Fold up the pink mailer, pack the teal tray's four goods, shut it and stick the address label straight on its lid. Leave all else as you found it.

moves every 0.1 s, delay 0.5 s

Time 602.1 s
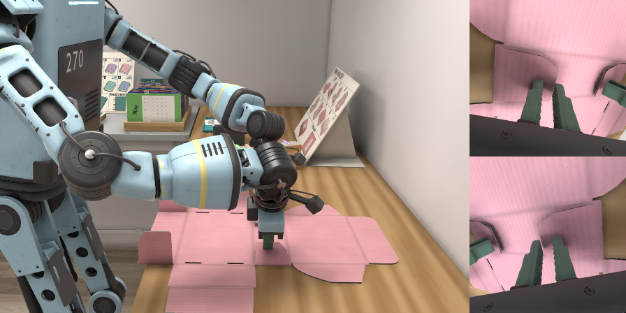C518 R518621470501591542497542409016e442568431 L518622498499591458497458409015e470553578

R499493495 L499492505
L500501501501500501500
hold
hold
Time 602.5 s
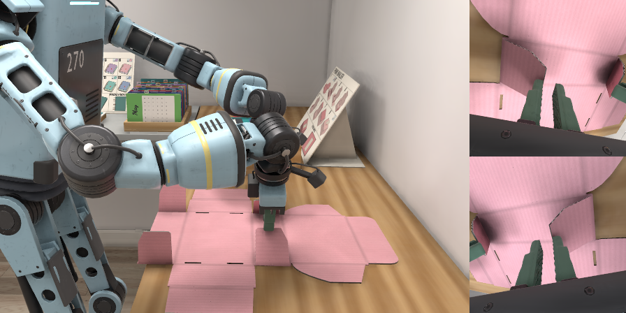C518 R518606465502595530497530405016e444562426 L519606502500595470497470405015e475542581

R500500500 L500500500
hold
R501500499499500501530 L492500501501500498530
R502501496497500502500 L476501504503500494500
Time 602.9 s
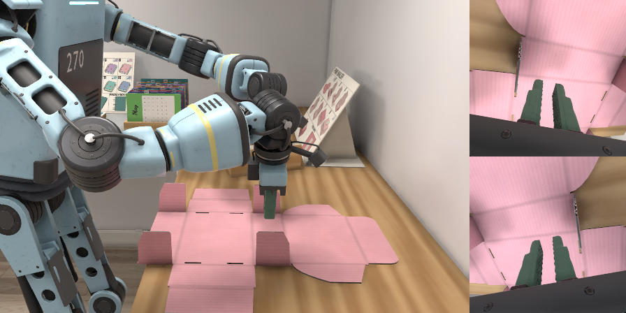C518 R518602463501597524497524403016e445561426 L519603504499597476497476403015e476541581

R503501494495500502500 L462501507505499491500
R503501493494500502500 L455501509506498489500
R504501491494499503500 L451501509506498487500e499501519
R505501491494499503500 L449501509506499487500e499501511
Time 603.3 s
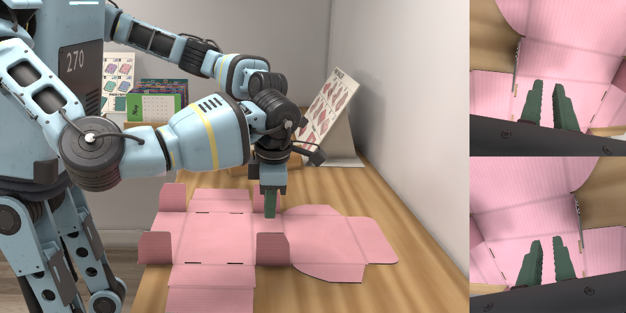C518 R518602463501597524497524403016e445560426 L518602504500597476497476403015e476541582

R504501491493500503500 L449500509507499488500e499503502
R504501491493500503500 L449500509507498488500e498506493
R504501491493499503500 L449500508507498487500e497509486
R504501492494499502500 L450500508506498487500e496510480
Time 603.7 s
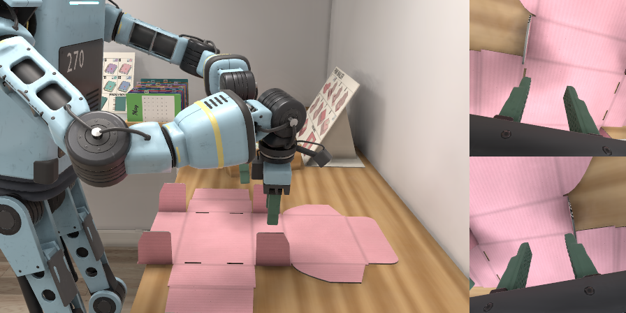C518 R519602460498599517496517402046e448558428 L502603507515597483496483401045e476542593

R504504492494500502500 L454503507506499489500e495512476
R502513495496500502500 L471512505504499493500
R501522498 L490522502
R500527500 L499527501
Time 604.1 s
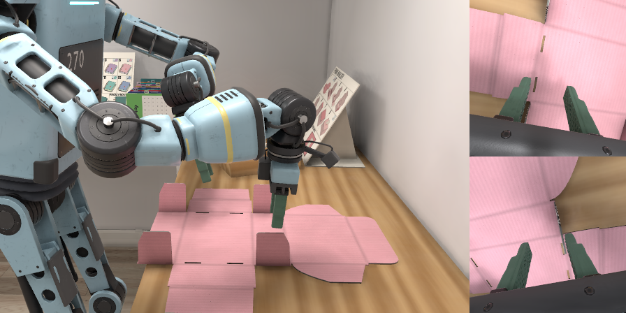C518 R521603456492599507496507400046e452554430 L480603512534594492496493400045e475545591

R500526500 L500526500
R500516500 L500517500
R500506500
hold
